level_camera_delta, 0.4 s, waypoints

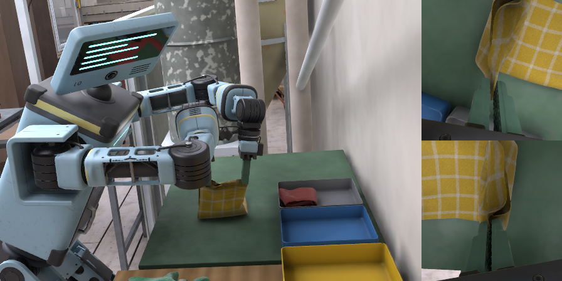R -67 599 1499, 6 100 -3, 23 -4 -97, 3. L 47 605 1500, -16 98 -15, -3 15 99, 7. Base. Camera 720, -3 30 95, 100 9 0

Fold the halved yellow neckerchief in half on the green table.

R500517559487466506499 L500516555479500500500
